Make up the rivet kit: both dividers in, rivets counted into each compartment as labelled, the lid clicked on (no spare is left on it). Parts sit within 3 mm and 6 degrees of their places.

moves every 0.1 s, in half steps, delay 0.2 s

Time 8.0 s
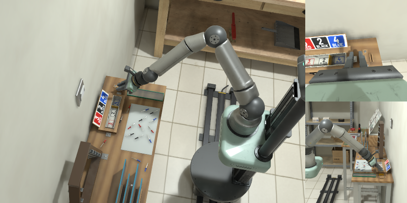C559 R470905512430571511515500599015e580806519

hold
hold
R500514500
R500526500e493524517
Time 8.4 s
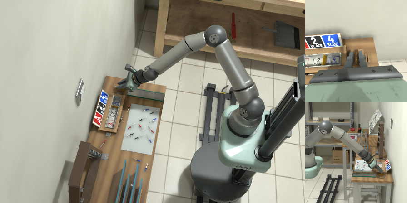C559 R471906515430571511515500599015e581807522

R500524500e495522516
R500512500e497514510
R500506498e498506504
Re500502500
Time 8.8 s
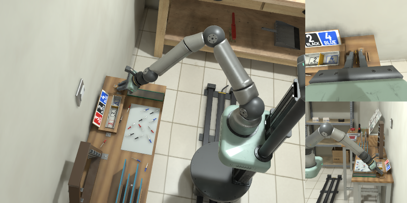C559 R471910514430571511515500599015e580811524

R500500500
R500500500500500498484
hold
R500500500500500500500
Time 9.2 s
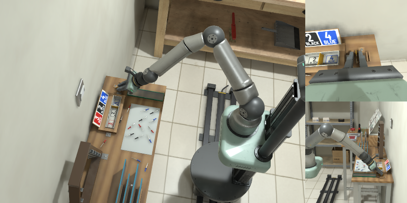C559 R471911514431571511515500599015e580812525

hold
hold
hold
R500478500e507484491
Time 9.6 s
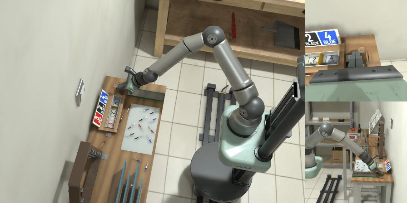C559 R471911514431571511515500599001e579811524

R499456494
R495454462
R487466423
R482482395e472488460
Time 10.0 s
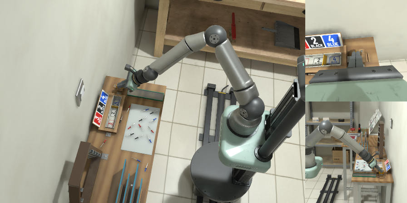C559 R470904513431571511516500599001e581807521

R481492381e462502463
R481502375e456508456
R481504377e453512452
R485510401e458516462
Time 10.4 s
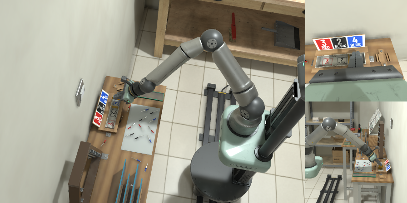C559 R466901490431571511515500599001e575804512

R490516431e467518473
R495512464
R499504488
hold
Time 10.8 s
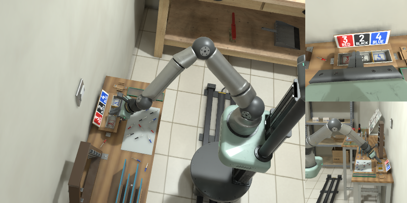C559 R464904470431571511515500599001e566807503

hold
hold
R500502502
R500506502
R500508500
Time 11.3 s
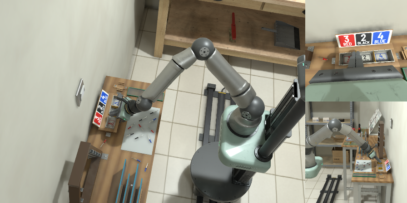C559 R464904470431571511515500599001e565808503

R500510500
R500510500
R498510500
R500510500
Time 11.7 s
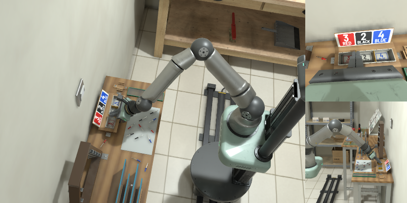C559 R464906470431571511515500599001e564809503

R500510500
R500510500
R500510500
R500510500
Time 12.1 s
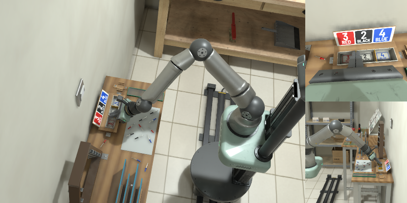C559 R463908470431571511515500599001e563810503

R500510500
R500506500
hold
hold
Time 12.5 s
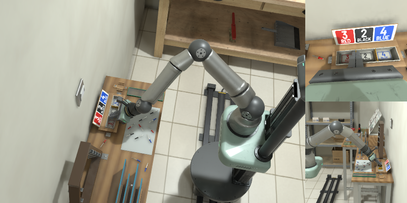C559 R463910470431571511515500599001e562812504

R500502500498500500511
hold
hold
hold
hold
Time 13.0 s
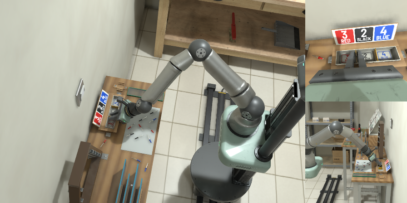C559 R464910470431571510515501599011e562812504

hold
R500482500
R502466500502496500500e516478499
R517466492502482500500
R533476485500466498503
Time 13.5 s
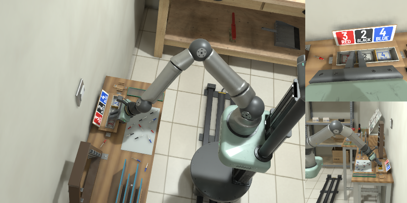C559 R463907470431571510515500599011e563811504

R546484478500452498500
R552492475500444498500
R556500477500442498500
R558504477500442496500
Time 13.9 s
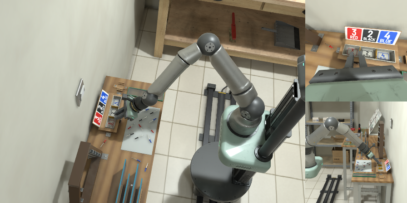C559 R471903466431572491486500599014e571804507

R558508477502442496500
R556514477502446498500
R545524486500458498500
R529532491500472498500e491516513
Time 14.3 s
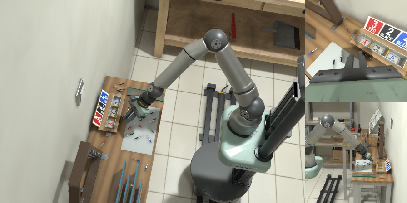C559 R484904461443574463445499584014e578799508

R513522493500486500500e491512507
Re496504500
hold
R500500500
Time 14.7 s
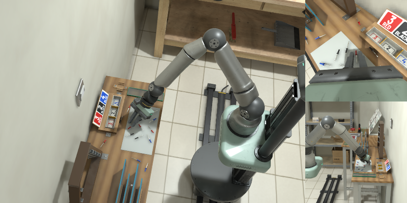C559 R490908459451574454431500573014e577801511

R500502500
R500512500
R498524500
R500522500
R500516502
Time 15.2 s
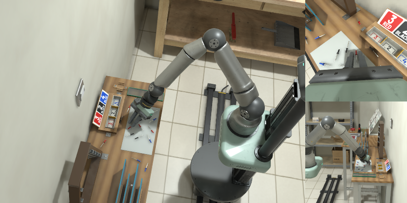C559 R490910459451574454431500573014e577802511

hold
hold
R500500498500500500485
hold
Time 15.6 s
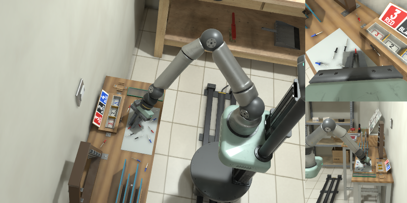C559 R489913459451574454431500573014e575805514

R500500500
hold
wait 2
R490472501500492500500
R474446500498482500500
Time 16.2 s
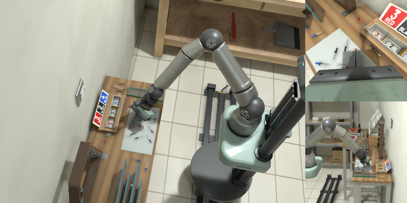C559 R489913459451574454431500573001e575805514

R448446499498464502500
R424466505498446502500
R416486508498438500500
R422502507498440500500
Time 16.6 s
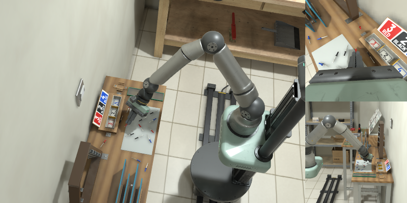C559 R483905459458573446421500562001e573801505

R436512506498452500500
R454518504498468500500
R478510504498484502500
R492502503
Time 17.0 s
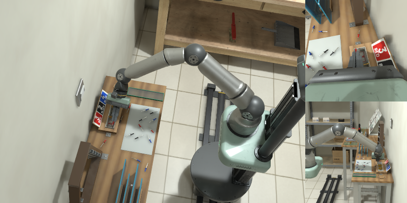C559 R467904460485572432403501523001e556819501

R500498500
hold
R500502500
R500516498
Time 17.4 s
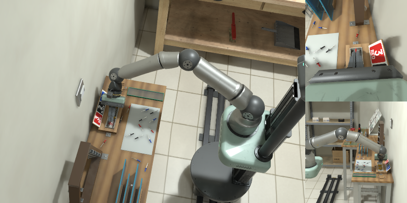C559 R464906461489572431401500515001e552825501

R500532498
R500530500
R500520500500500500510
R500510500500500500507
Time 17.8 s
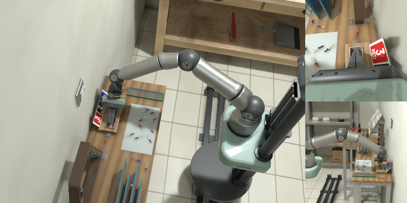C559 R464909461489571431401500516001e552827501

hold
hold
hold
hold
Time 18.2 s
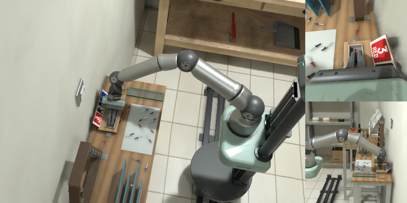C559 R464912461489571431401500516006e551829501

R500476500
R498452496500502500503
R492454475500508500500
R485472447500518500504
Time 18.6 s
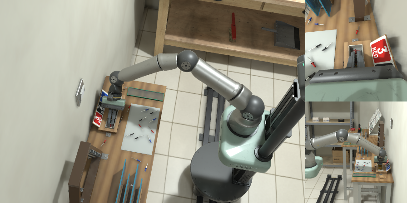C559 R464910461489571431401500516006e551828501

R479486424500526500500
R474494414500532500503
R472508410500532500500
R474518418500530500500
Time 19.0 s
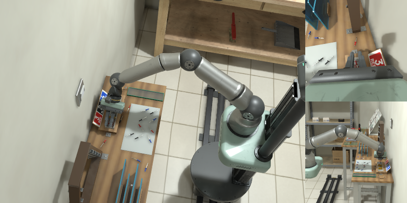C559 R461903450480571433404500528012e553820496

R483528445500522500500
R491532471500512500500
R495522490
hold
